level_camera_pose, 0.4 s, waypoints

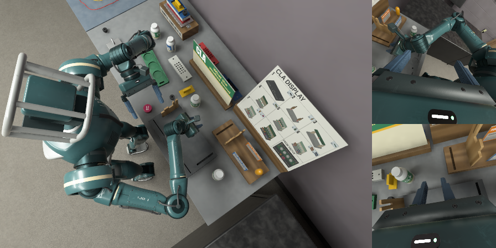R 49 1028 307, 53 76 36, 57 -1 -82, 34. L -149 766 288, 38 59 -71, -75 -26 -61, 110. Base. Camera 2005, -1 96 28, 100 1 0
R512757327553576536557499418034 L463692322538559429425474439110 B500500500

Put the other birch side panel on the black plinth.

R548762306556575537555500417034
